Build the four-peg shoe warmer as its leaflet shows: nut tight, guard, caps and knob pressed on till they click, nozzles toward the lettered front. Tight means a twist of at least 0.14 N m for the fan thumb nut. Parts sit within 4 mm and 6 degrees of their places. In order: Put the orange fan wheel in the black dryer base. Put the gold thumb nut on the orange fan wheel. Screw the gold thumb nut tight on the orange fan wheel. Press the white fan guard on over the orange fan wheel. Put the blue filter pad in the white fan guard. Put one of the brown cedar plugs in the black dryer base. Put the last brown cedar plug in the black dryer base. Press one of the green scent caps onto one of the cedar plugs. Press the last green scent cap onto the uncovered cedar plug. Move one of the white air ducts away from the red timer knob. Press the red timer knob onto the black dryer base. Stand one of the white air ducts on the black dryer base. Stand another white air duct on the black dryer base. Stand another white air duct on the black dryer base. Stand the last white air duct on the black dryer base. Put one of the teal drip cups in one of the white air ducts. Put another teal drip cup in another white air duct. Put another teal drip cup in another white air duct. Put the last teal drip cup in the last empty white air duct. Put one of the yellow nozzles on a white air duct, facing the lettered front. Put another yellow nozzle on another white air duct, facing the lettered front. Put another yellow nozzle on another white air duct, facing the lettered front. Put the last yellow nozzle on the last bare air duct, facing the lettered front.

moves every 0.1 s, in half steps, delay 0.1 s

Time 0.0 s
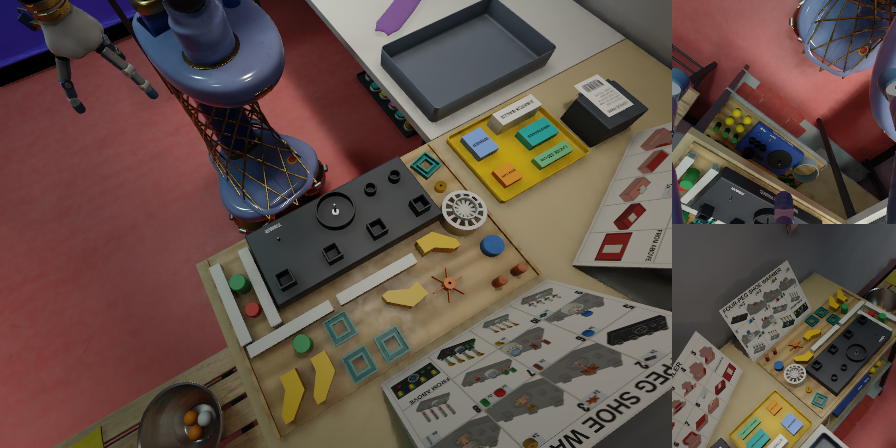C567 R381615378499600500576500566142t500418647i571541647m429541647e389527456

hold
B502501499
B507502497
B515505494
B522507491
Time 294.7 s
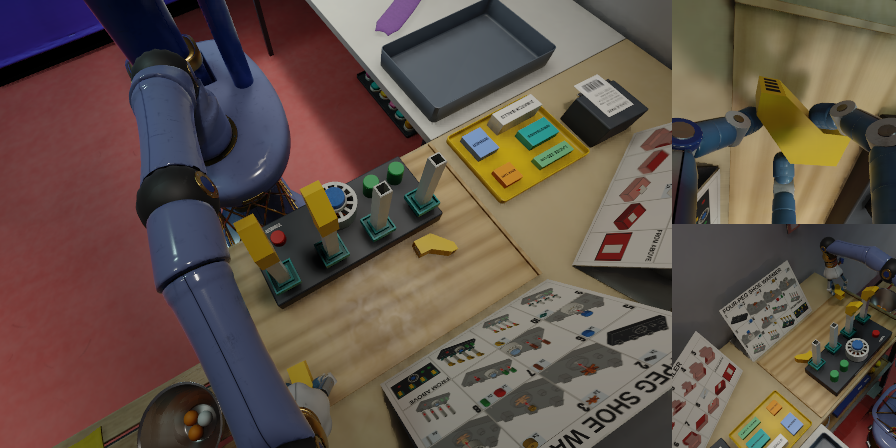C567 R476658238489597519486479597039t500475645i526515646m476514646e443589297

B500544500
B499549500
B499553500
B500556500
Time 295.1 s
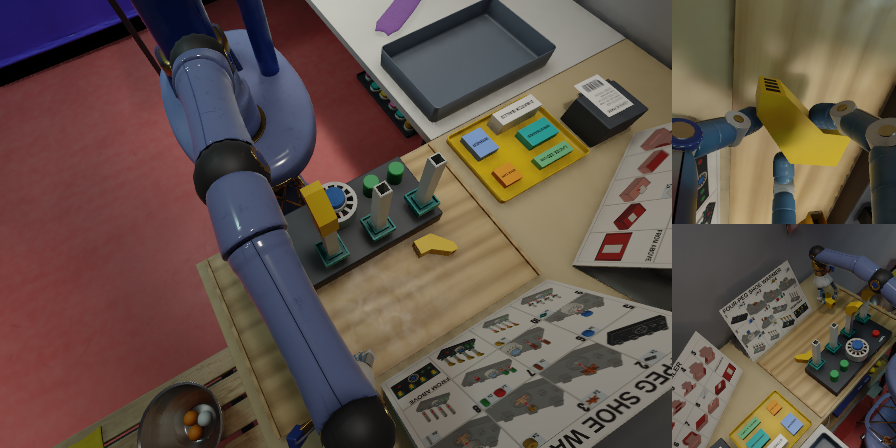C567 R493658248489597519486479597039t500475645i526515646m476514646e460589306

B500556500
B500556499
B500553500
B500551500
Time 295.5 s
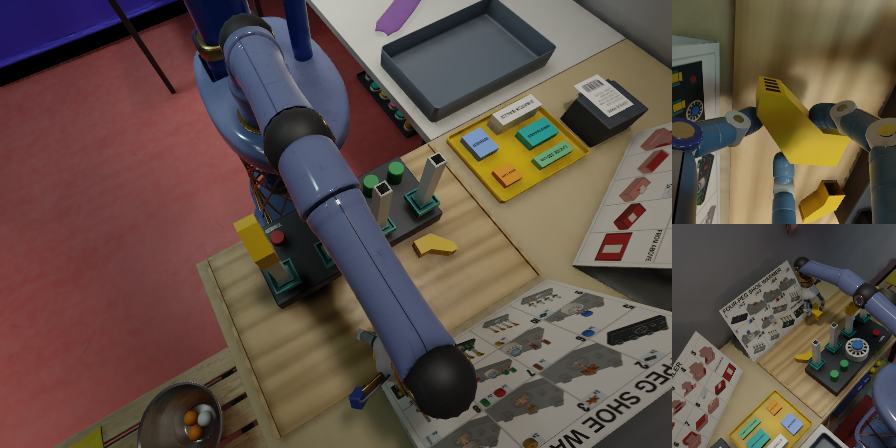C567 R514658259489597519486479597039t500475645i526515646m476514646e481589318

B499546500
Ri492498498 B499540500
B500534500
B500527500
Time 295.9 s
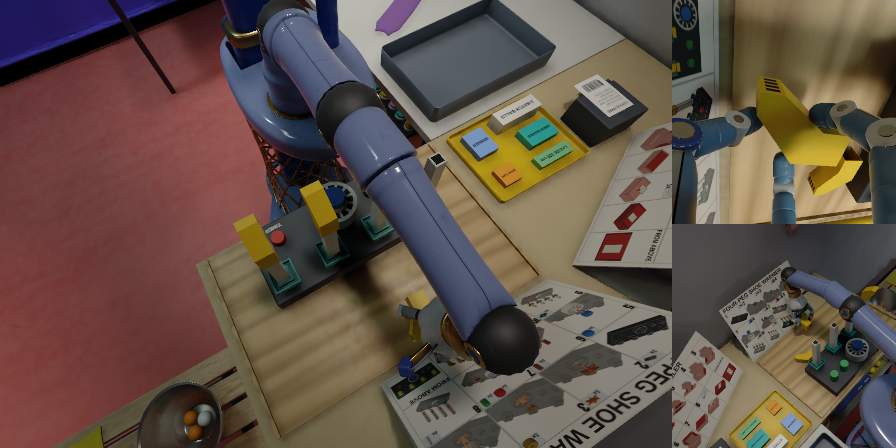C567 R532658270489597519486479597039t500475645i526515646m476514646e502589329

B500519500
B500510500
hold
B502500500
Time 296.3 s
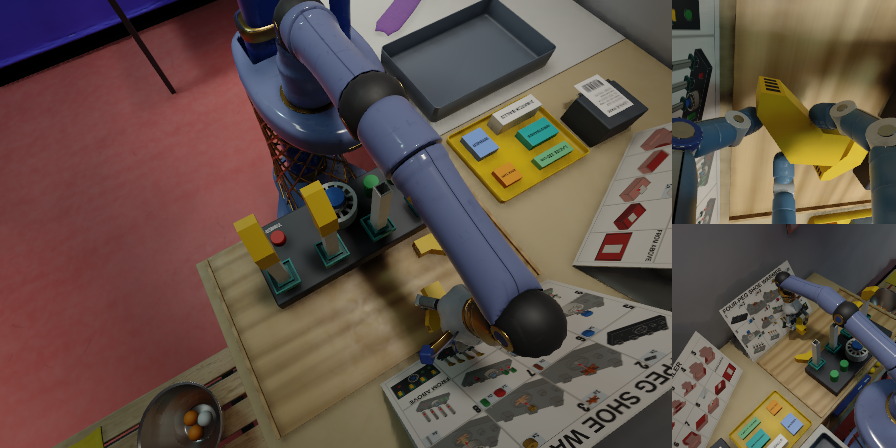C567 R537658272489597519486479597039t500475645i526515646m476514646e506589332

B503499500
B503500500
hold
hold
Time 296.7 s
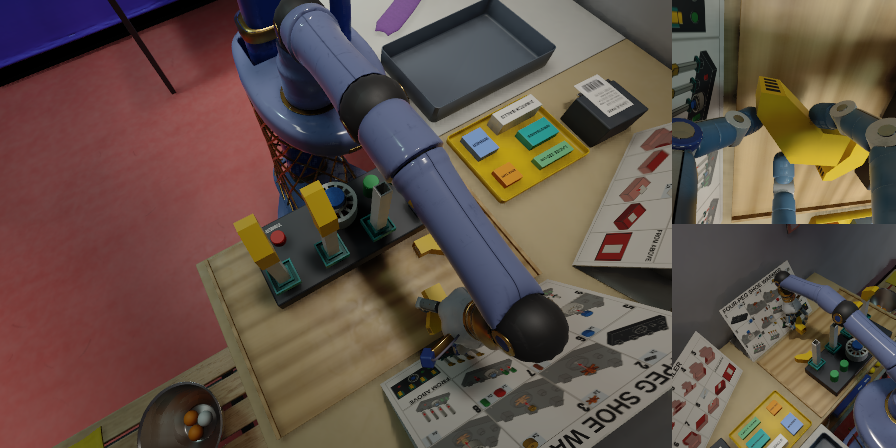C567 R537658271489597519486479597039t500475645i526515646m476514646e507589331

hold
R500484502496502501500
R501466504490506503500
R496436515483512506500
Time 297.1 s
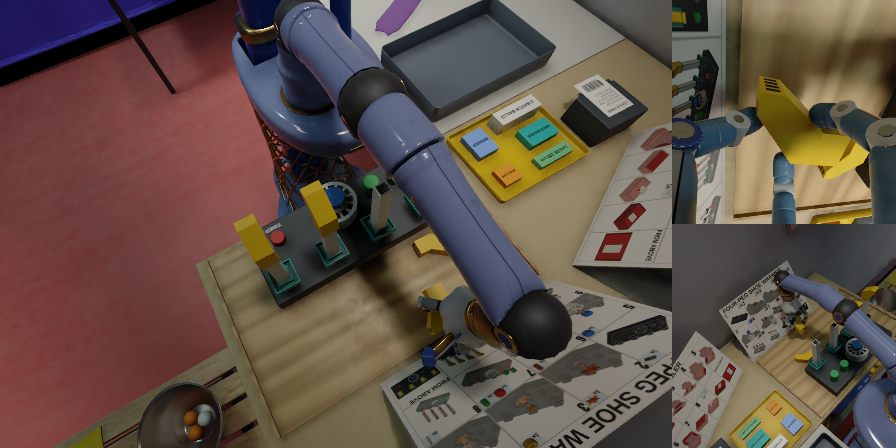C567 R537656271488598517487481597039t500475645i526515646m476514646e506587331

R493412525473520512500
R489398540462530517500
R485396551452538521500
R479404553445544524500
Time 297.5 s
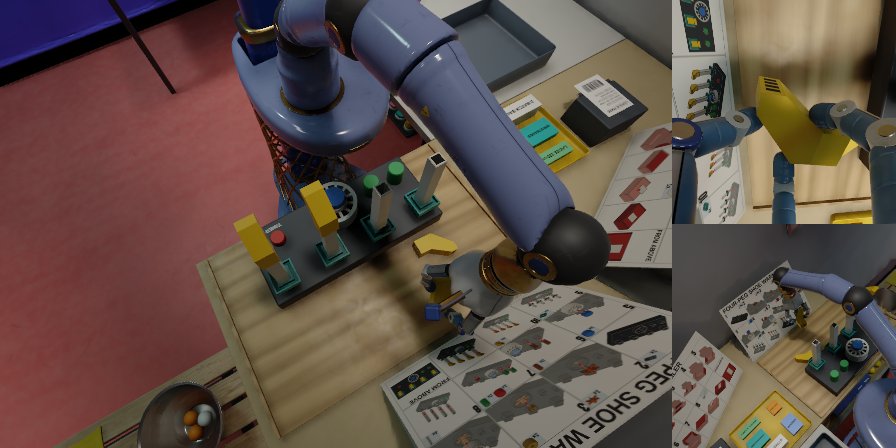C567 R535637277480598497506505600039t500475645i526515646m476514646e504562343

R477418554443546526500m506500499
R479434551443544528500
R477440552441544528500
R475444552439540527500
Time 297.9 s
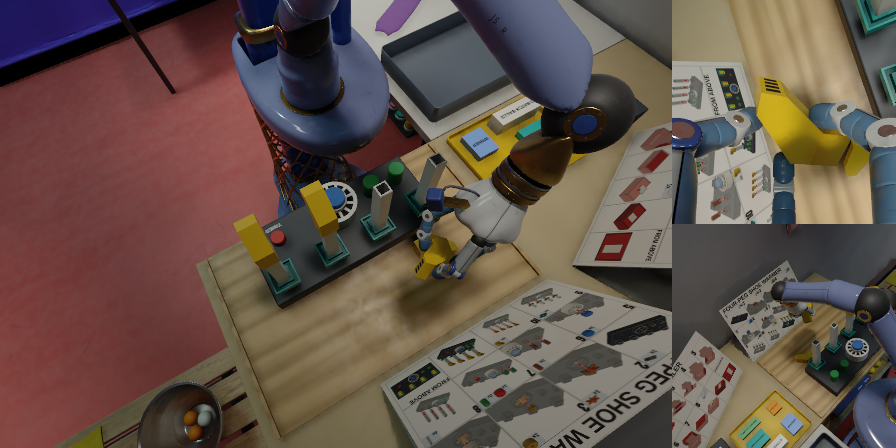C567 R530620287457584467531548582040t500475645i526515646m476514646e506542366

R473446554439540527500i492497497m506500498
R472448558437540525500
R466448563437538525500
R460446574439536523500
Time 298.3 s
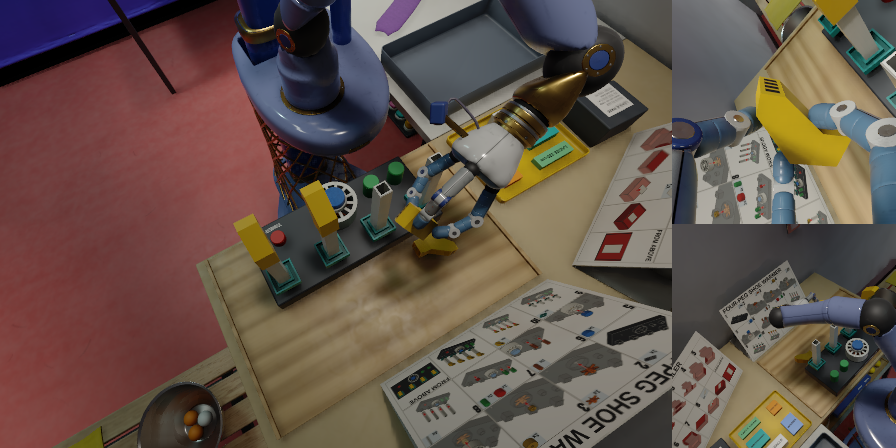C567 R522608299433555450538583540040t500474645i526515646m476514646e510538379

R457452583444534520500i492498498
R462478578458528516500
R472508562472522514500
R485526536481516511500
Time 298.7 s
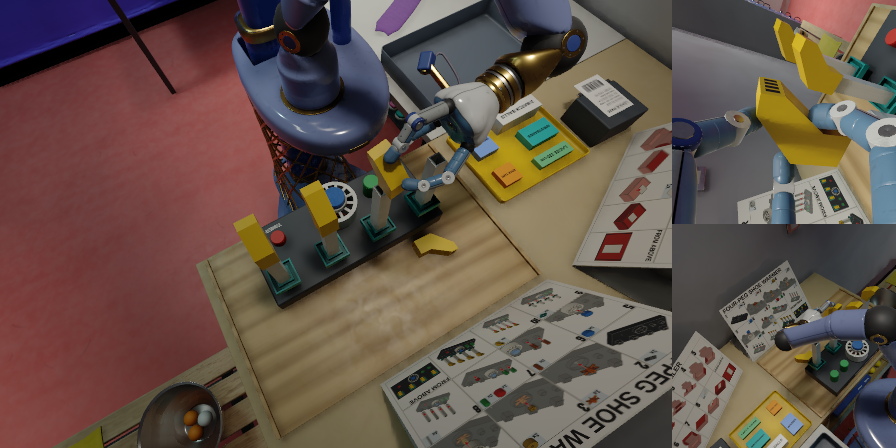C567 R513600315417527451532595499040t500474645i526515646m476514646e511536387

R496528515489510506500
R501518504
hold
R500502500500502502500
